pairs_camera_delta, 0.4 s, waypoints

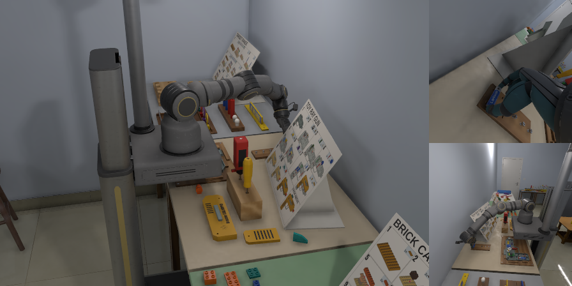R 296 12 1857, 1 89 46, 22 45 -87, 29, tips 13 11 104, 13 68 105, 5 37 60. Base. Camera 901, -1 -89 -46

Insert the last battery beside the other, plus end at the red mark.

position x=-5 y=-29 z=-9 rotation rx=+0.0 ry=-8.0 rz=-4.4 grip=-15 thumb thumb_x=+1 thumb_y=+12 thumb_z=-1 index index_x=+1 index_y=-12 index_z=-1 middle middle_x=+0 middle_y=+0 middle_z=-4 | base forward=+0 left=+0 turn_left=+0.0
